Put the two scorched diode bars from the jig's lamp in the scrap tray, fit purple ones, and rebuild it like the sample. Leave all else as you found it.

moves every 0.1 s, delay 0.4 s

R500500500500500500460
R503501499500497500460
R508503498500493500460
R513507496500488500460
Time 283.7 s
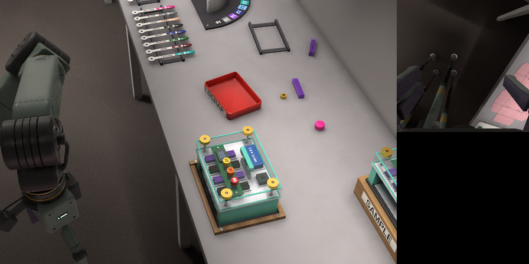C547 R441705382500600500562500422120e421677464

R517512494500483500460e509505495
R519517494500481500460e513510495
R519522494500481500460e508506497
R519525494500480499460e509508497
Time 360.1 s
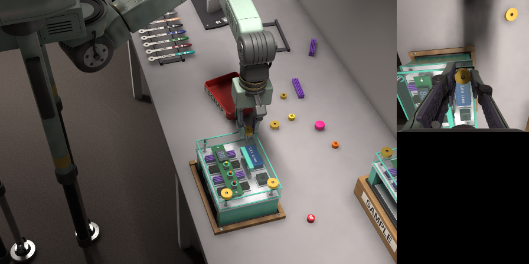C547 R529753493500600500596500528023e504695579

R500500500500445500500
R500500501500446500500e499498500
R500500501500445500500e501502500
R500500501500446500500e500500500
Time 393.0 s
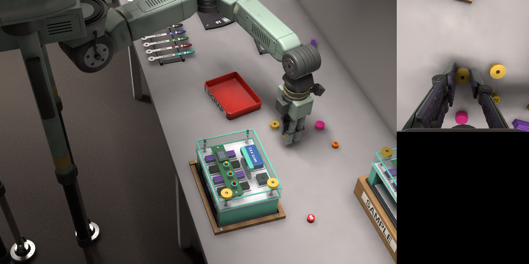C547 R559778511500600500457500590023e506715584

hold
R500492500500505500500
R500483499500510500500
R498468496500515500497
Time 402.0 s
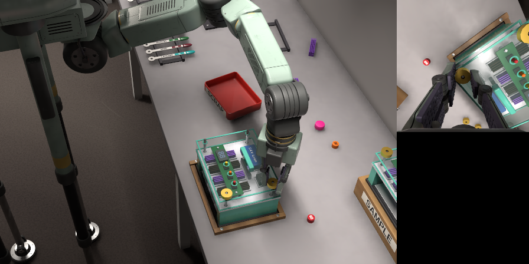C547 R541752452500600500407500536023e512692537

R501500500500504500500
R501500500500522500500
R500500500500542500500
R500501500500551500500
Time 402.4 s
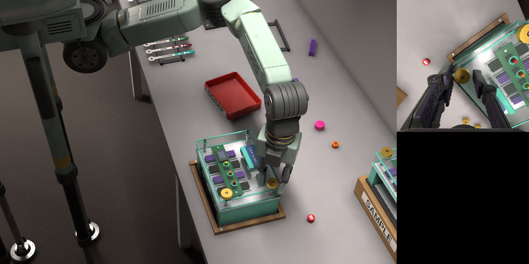C547 R540752452500600500406500535033e512692538

R500500501500553500500
R501500501500554500500
R501500500500553500500
R500500500500552500500
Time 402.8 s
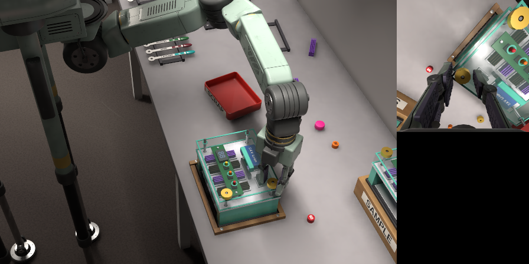C547 R540752452500600500422500563033e513694538

R500500500500553500500
R500500500500554500500
R501500499500554500500
R500500499500553500500
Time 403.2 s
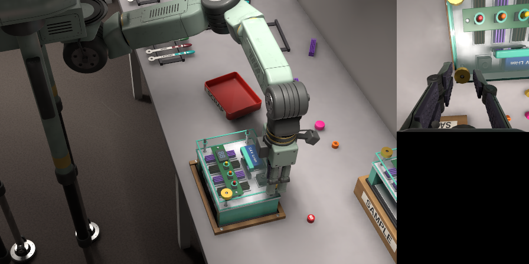C547 R541752452500600500481500598033e514698538

R500500500500553500500
R500500500500554500500
R500500500500554500500
R500500499500553500500
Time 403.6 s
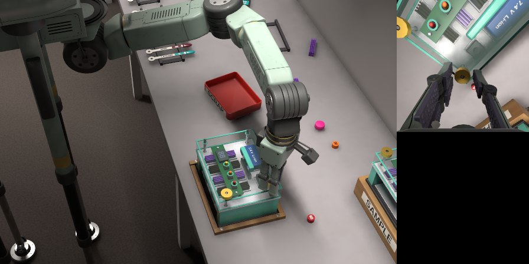C547 R541752452500600500564500577033e515701538

R500500499500553500500e502510499
R500501500500554500500
R500501500500553500500
R500500500500553500500
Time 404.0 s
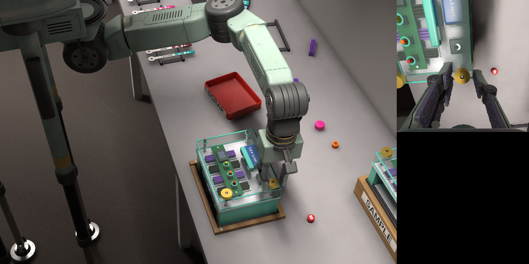C547 R541752452500600500600500508033e516704537

R500500499500554500500
R500500500500554500500
R499500500500554500500
R499500500500554500500e499493501
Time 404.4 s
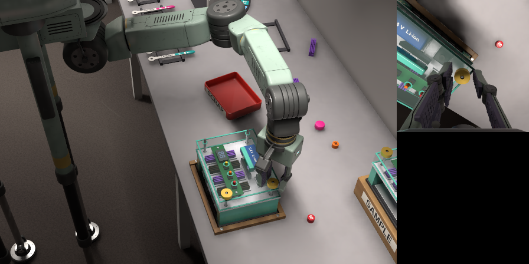C547 R541753452500600500577500436033e517708537

R500500500500553500500
R500499500500554500500
R500500500500549500500
R500500500500532500500
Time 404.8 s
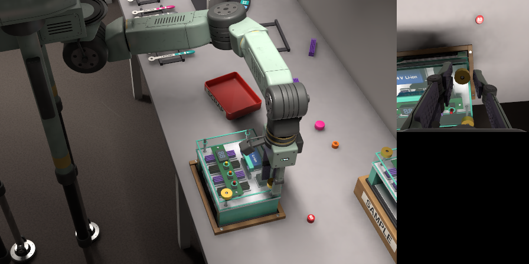C547 R541752451500600500507500400033e517709537

hold
hold
R500500500500500500484
hold
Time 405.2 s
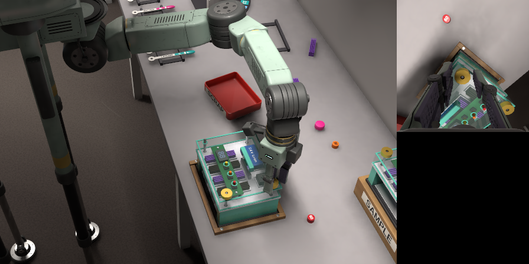C547 R541752451500600500436500423033e517708537

hold
hold
hold
hold
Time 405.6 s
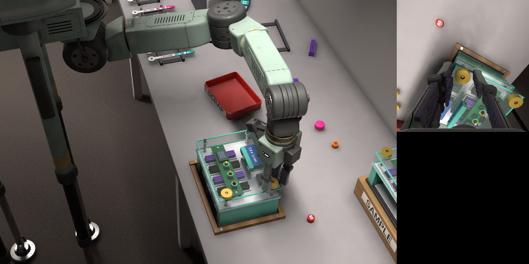C547 R541752451500600500428500431033e517709537

hold
R500500500501500500490
R500500500501496500500
R501500500500478500500
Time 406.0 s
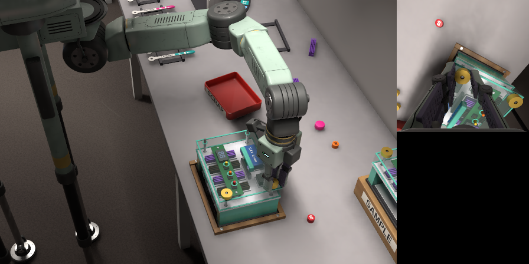C547 R541752451500600500428500431024e517709537

R501500500500458500500
R501500500500448500500
R501500500500446500500
R500500500500446500500
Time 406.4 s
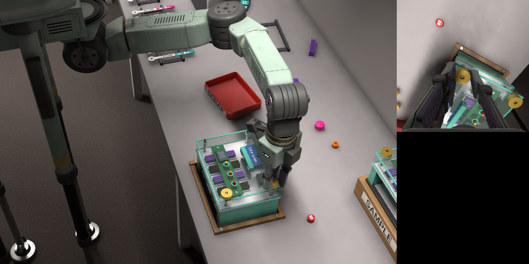C547 R541752451500600500429500429023e517709537

R500500500500445500500
R500500500500446500500
R500500500500446500500
R500500500500446500500
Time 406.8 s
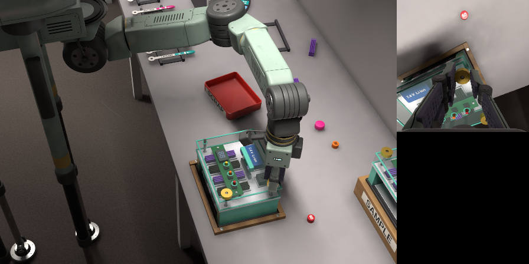C547 R541752451500600500490500400023e517706537

R500500500500446500500
R501500500500446500500
R501500500500446500500
R501500500500446500500
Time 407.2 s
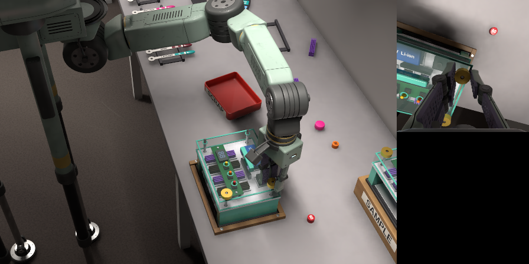C547 R541752452500600500565500424023e516704538

R501500499500445500500
R501500499500445500500
R501500499500447500500
R501500500500447500500
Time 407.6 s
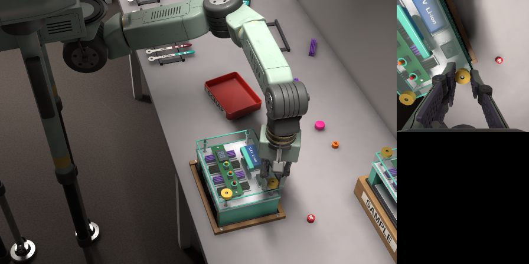C547 R541752452500600500600500494023e515700538

R501500500500446499500
R501500499500445499500e497494500
R501500499500446500500e501504500
R501500499500446500500
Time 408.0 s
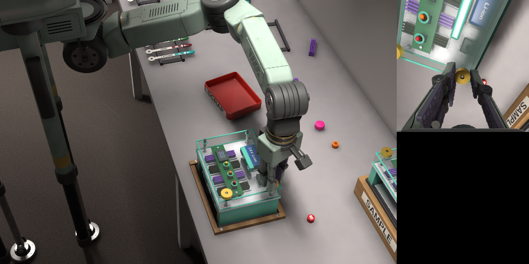C547 R541752452500600500574500568023e514696538

R501500500500445500500
R501500500500446499500e500500500
R501500500501445499500e501504500
R501500500500445500500
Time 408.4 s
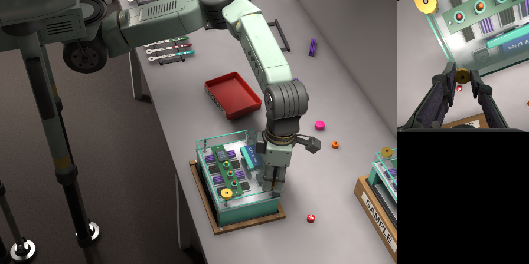C547 R540752452500600500504500600023e513694538

R501500500500449500500
R501500500500468500500
hold
hold
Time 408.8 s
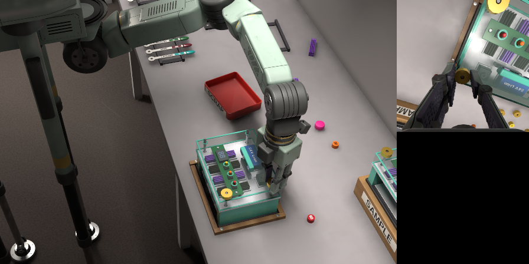C547 R540752452500600500431500572023e513694538

hold
R501500500501500500510
hold
R501500500500500500500
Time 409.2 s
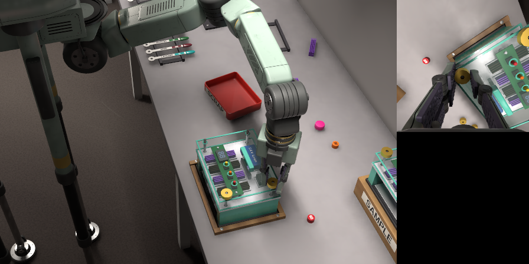C547 R540752452500600500405500531023e512692538

hold
hold
hold
R500500500500512500500
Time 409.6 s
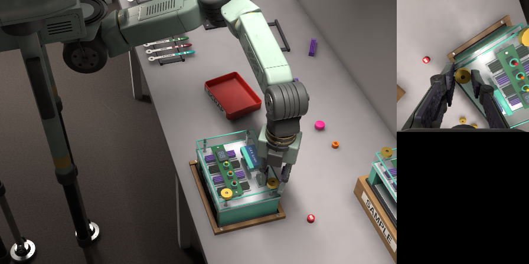C547 R541752452500600500405500531030e512692537

R500500500500533500500
R500501501500548500500
R500501501500553500500
R500500500500553500500
R501500500500555500500
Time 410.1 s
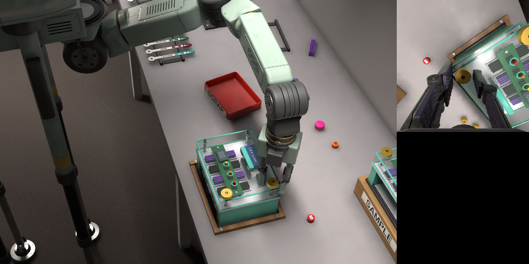C547 R541752451500600500407500537033e512692537

R500500500500554500500
R500500500500555500500
R500500500500554500500
R501500500500554500500
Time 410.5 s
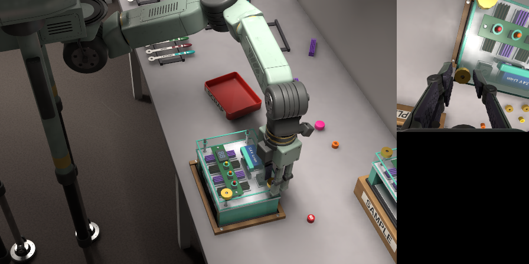C547 R541752452500600500458500591033e514696538

R500500500500554500500
R500500500500554500500
R500500499500554500500
R500500499500555500500
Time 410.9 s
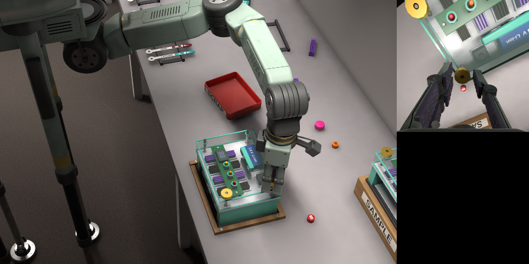C547 R541752452500600500535500594033e515700538

R500500500500554500500
R500500500500554500500
R500501499500553500500
R500501499500554500500
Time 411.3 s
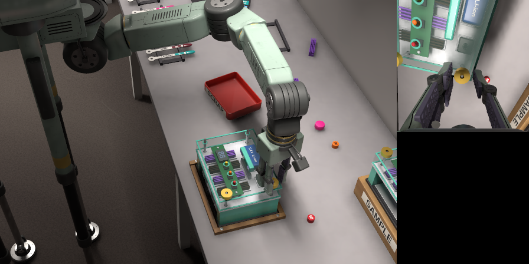C547 R541752452500600500592500540033e516703538

R500500500500555500500
R499499500500555500500
R499500500500554500500
R500500500500554500500
